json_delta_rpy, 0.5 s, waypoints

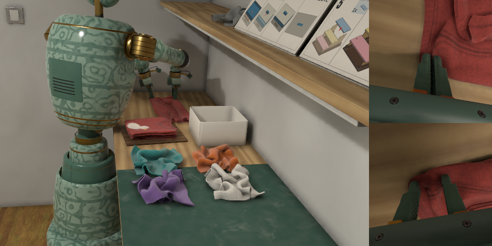R 620 -111 16, 0 0 -100, -77 -64 0, 32. L 547 -3 18, 20 -24 -95, -77 -64 -1, 3. Base. Camera -1366 -1190 693, 84 42 -35, 47 -88 5

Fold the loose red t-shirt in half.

{"right": {"position": {"x": 1.9, "y": 0.2, "z": -2.6}, "rotation": {"roll": -0.1, "pitch": 0.0, "yaw": 0.0}, "grip": 0.35}, "left": {"position": {"x": -0.5, "y": -0.1, "z": -3.5}, "rotation": {"roll": 0.2, "pitch": 0.2, "yaw": 0.0}}}
